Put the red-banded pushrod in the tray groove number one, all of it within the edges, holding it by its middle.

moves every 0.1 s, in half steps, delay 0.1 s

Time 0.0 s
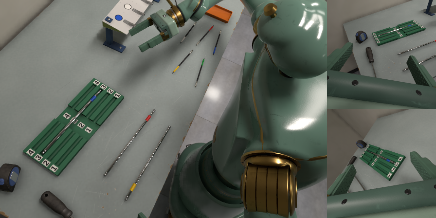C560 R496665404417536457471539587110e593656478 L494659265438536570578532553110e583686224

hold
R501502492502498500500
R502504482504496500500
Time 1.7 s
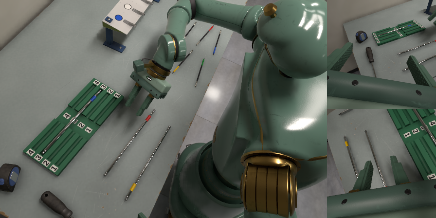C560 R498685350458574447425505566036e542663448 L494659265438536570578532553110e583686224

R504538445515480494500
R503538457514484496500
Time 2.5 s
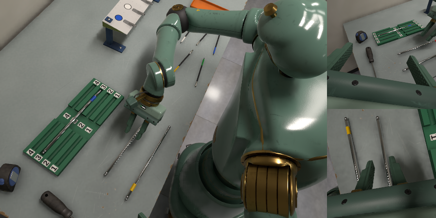C560 R499698337471583452415500552030e533664432 L494659265438536570578532553110e583686224

hold
hold
R498510500
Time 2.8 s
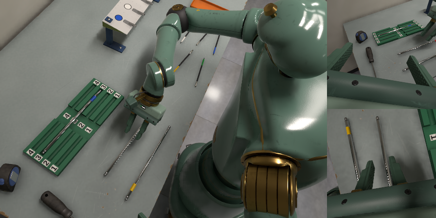C560 R499697337471583452415500553030e533664432 L494659265438536570578532553110e583686224

R496522502
R496532502
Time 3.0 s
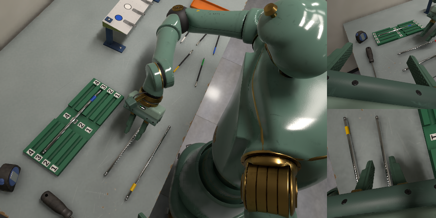C560 R499699337471583452415500553030e533665432 L494659265438536570578532553110e583686224

R496538500
R498540500500502502500
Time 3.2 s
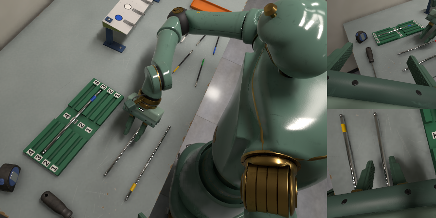C560 R498703337471583452415500553030e534667432 L494659265438536570578532553110e583686224

R502536500
R502530502
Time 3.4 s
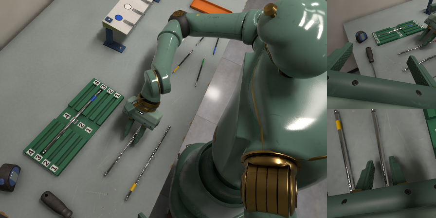C560 R498707337470583453415500553030e536670432 L494659265438536570578532553110e583686224

R500524500
R500516500
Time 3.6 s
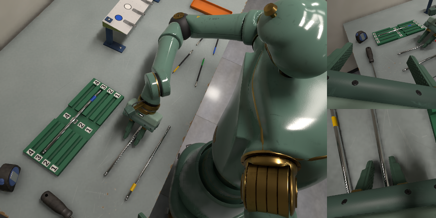C560 R498711338470583453415499553030e537672432 L494659265438536570578532553110e583686224

R502510500
hold
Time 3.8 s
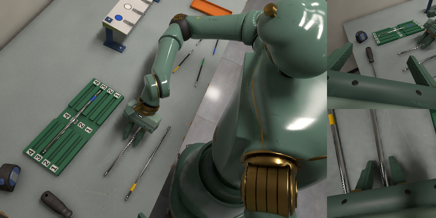C560 R498712337470583453415499553030e537673432 L494659265438536570578532553110e583686224

hold
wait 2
R500498500500500500470
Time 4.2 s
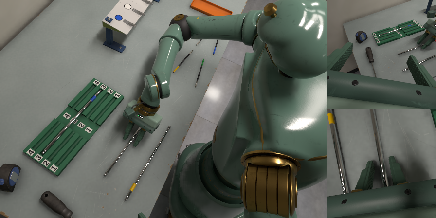C560 R498713338470583453415499553030e538674432 L494659265438536570578532553110e583686224

hold
hold
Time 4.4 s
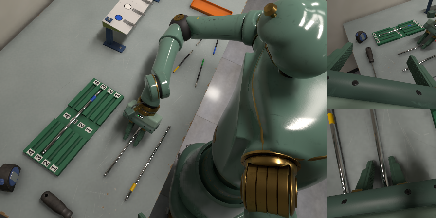C560 R498713338470583453415499553015e538674432 L494659265438536570578532553110e583686224

hold
hold
R500490500
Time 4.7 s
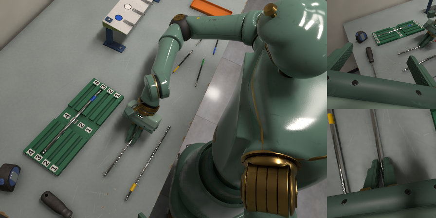C560 R498713338470583453415499553010e538674432 L494659265438536570578532553110e583686224

R498480500
R486466504
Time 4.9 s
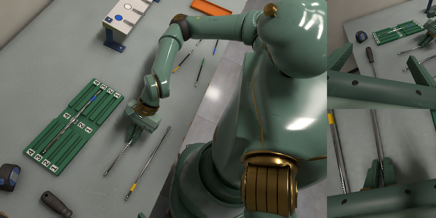C560 R498712338470583453415499553010e537673432 L494659265438536570578532553110e583686224

R471456507e486476500
R447456512
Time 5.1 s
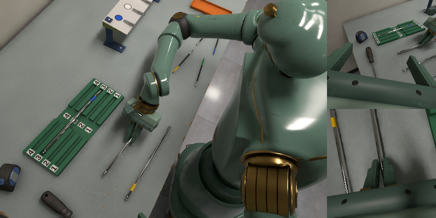C560 R497709338470583453415499553010e536671432 L494659265438536570578532553110e583686224

R423464516
R411476518498498500500
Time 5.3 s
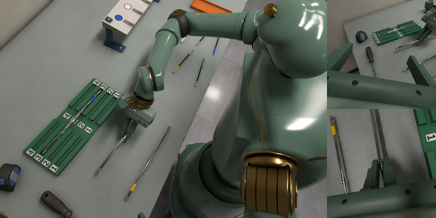C560 R491704339470583453415499553010e534668431 L494659265438536570578532553110e583686224

R409490518
R417504517
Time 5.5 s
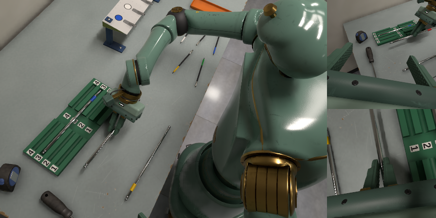C560 R481701341471583452415500552010e532665430 L494659265438536570578532553110e583686224

R431512516
R447518512
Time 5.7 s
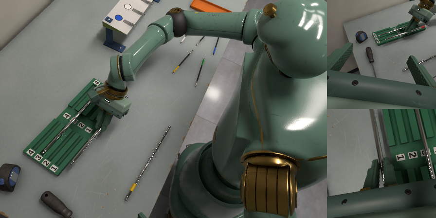C560 R472701343471583452415501552010e531664427 L494659265438536570578532553110e583686224

R461520508
R479520506
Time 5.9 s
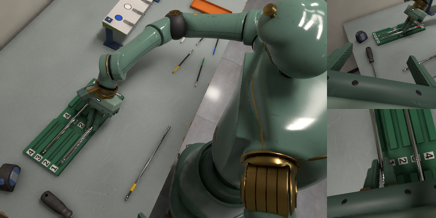C560 R466703344471583452415501552010e530664424 L494659265438536570578532553110e583686224

R490516503
R498508502
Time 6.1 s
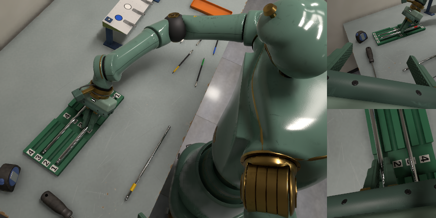C560 R463706345471583452415500552010e530665423 L494659265438536570578532553110e583686224

hold
R502500500
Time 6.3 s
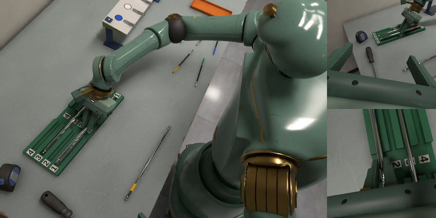C560 R462707345470583452415500552010e530666422 L494659265438536570578532553110e583686224

hold
hold
R502506500
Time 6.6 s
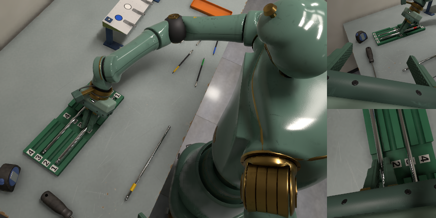C560 R462707345470583452415500552010e530666422 L494659265438536570578532553110e583686224

R502512502502500500500
R502514502
